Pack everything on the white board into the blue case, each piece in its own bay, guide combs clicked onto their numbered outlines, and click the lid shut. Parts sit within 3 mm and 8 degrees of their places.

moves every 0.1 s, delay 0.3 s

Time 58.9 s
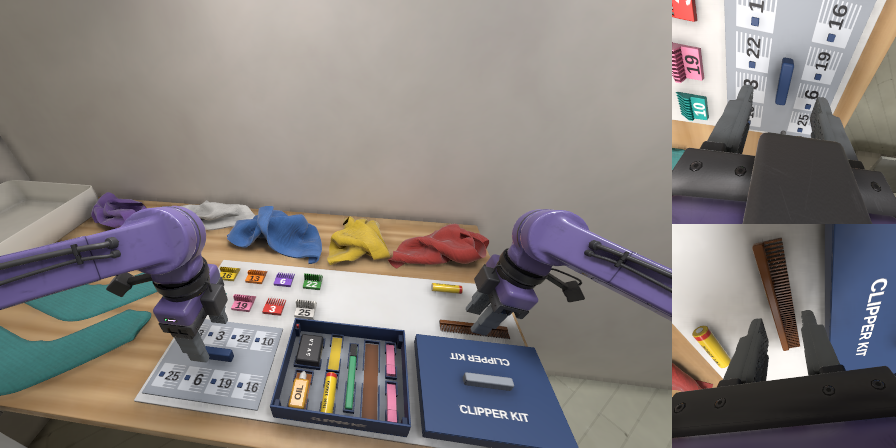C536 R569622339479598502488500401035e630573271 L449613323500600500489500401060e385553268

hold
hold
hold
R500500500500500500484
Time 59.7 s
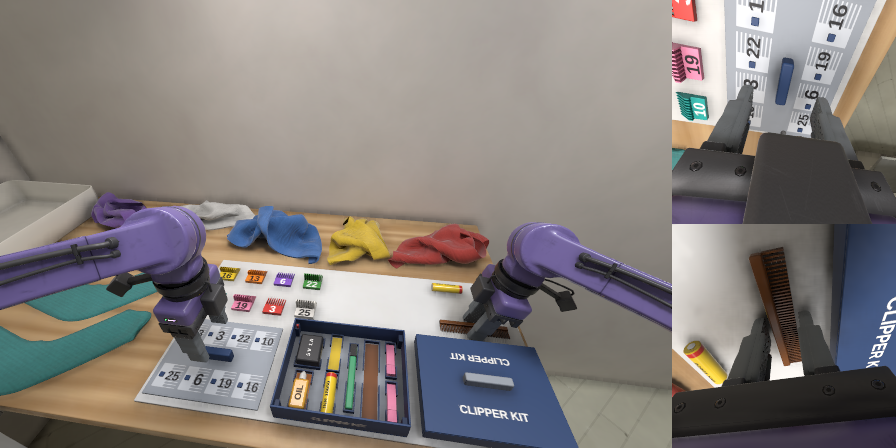C536 R569628339479598502488500401023e630574271 L449613323500600500489500401060e385553268

R500494499
R500487500
R500476500
R499467500500499500500
R496462498500497500500
R491463496500492500500
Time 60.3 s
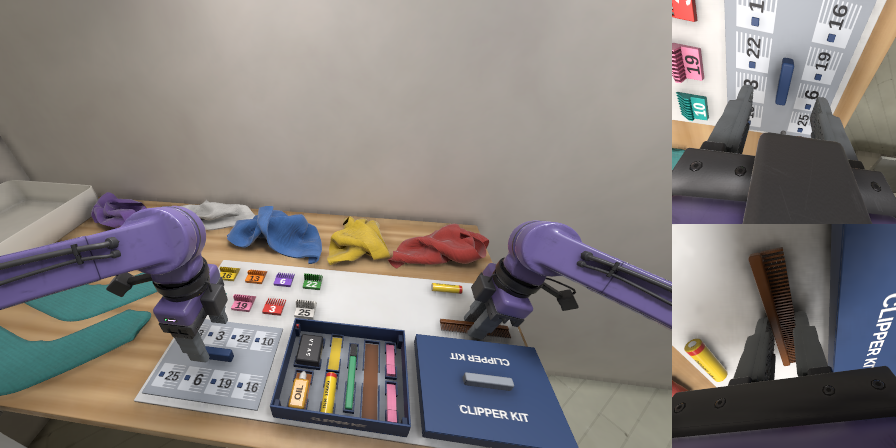C536 R569626339479598502488500401023e630574270 L449613323500600500489500401060e385553268

R478472490500482500500
R464481483500470500500e489492519
R449490476499458500500e484493527
R441496471499450500500e479493533
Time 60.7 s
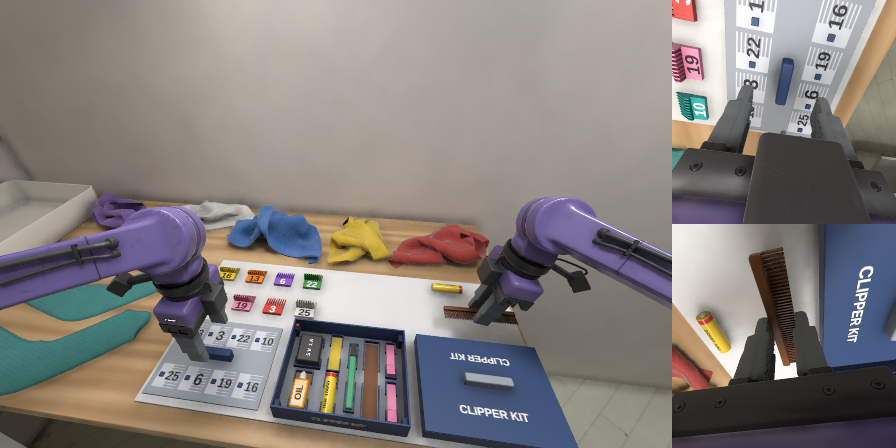C536 R567614339479598502492500400023e629571271 L449613323500600500489500401060e385553268

R436499469500445500500e473493538
R435500469500444501500e467493541
R435500469500444501500e461495543
R437500470500445501500e456495542
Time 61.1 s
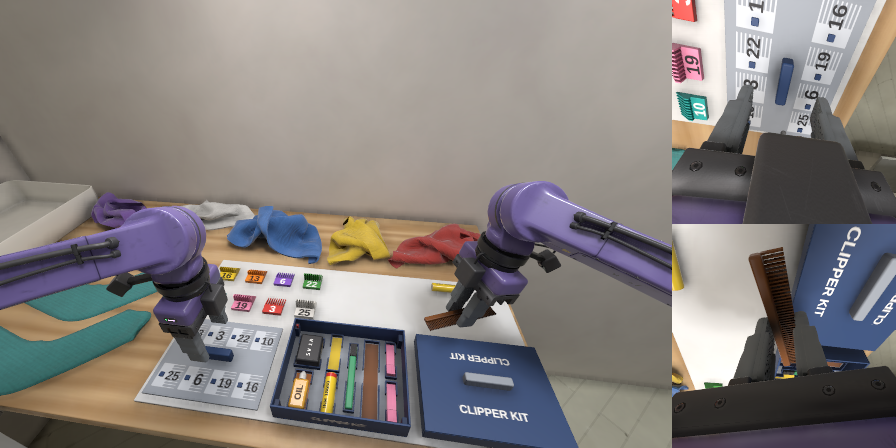C536 R553610332481598493534500406023e624568279 L449613323500600500489500401060e385553268

R442501472500449501500e454498539
R450503475500456500500e456499533
R464509482500468500500
R478515489500480501500
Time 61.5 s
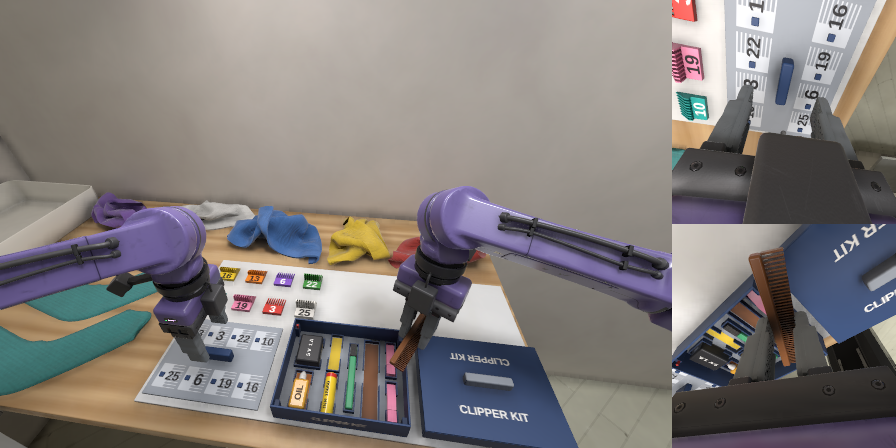C536 R531610321489598482585500447023e612565293 L449613323500600500489500401060e385553268

R490516495
R496513498
hold
hold
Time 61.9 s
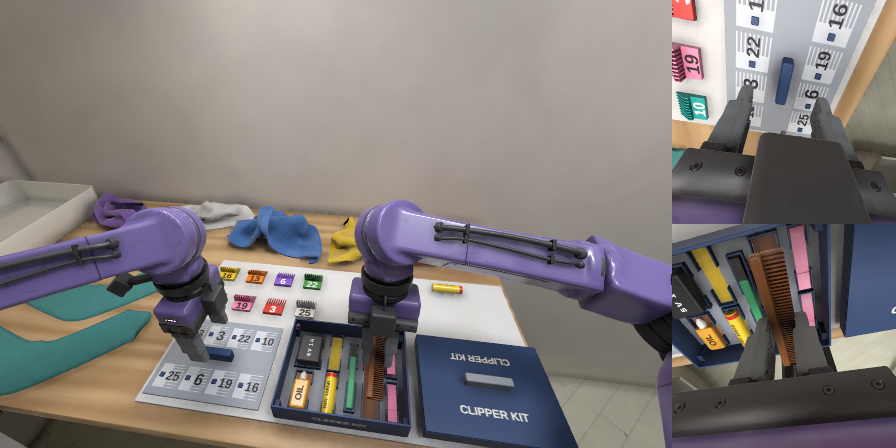C536 R518611314498598480599499485023e599566302 L449613323500600500489500401060e385553268

hold
hold
R501509501502501499500
R502518502503501499500
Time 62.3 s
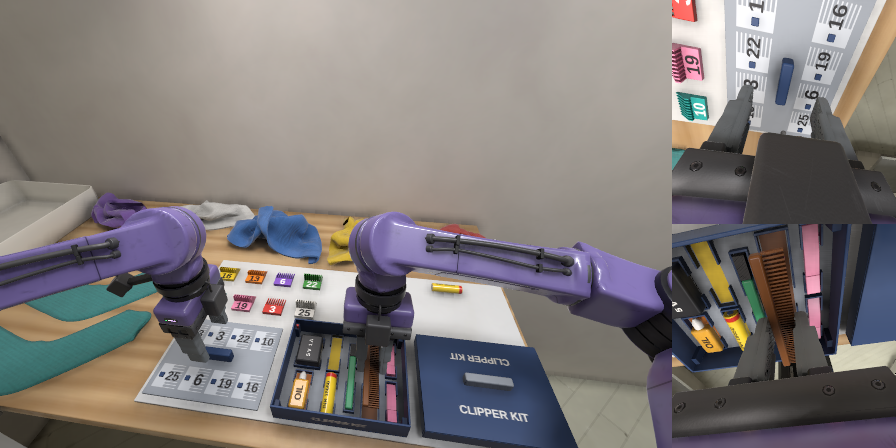C536 R516615313497598479599501490023e598568303 L449613323500600500489500401060e385553268

R502524501503501499500
R501522500e504515500
R501516499502500500500
R500510499501500500500
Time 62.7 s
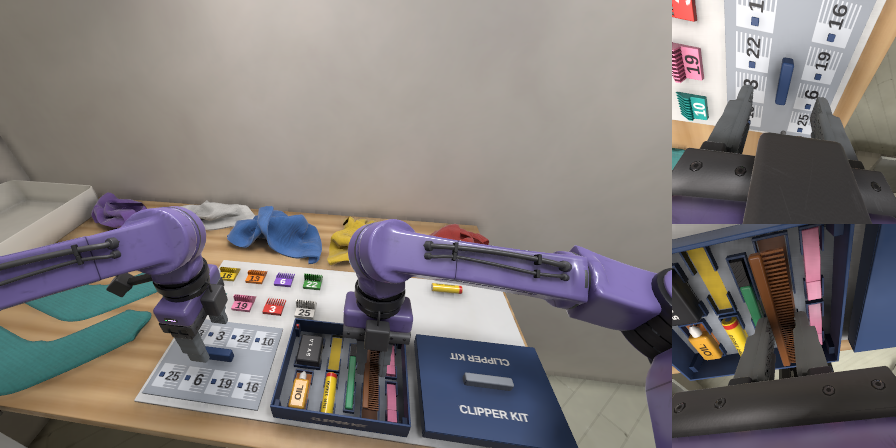C536 R516619314498598481599500489023e598569303 L449613323500600500489500401060e385554268

R500506499
R500505498
R500504498498500500500
R500503499496500501500
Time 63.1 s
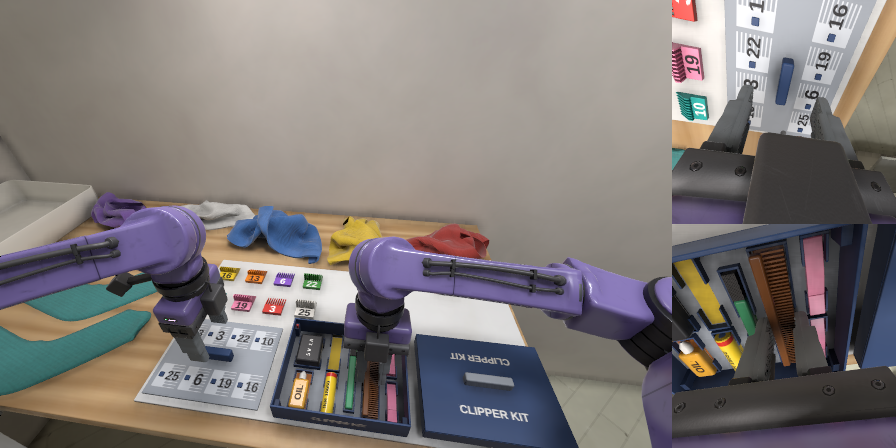C536 R517624313498599483599500489023e599573303 L449613323500600500489500401060e385553268

hold
hold
hold
R500500500500500500510
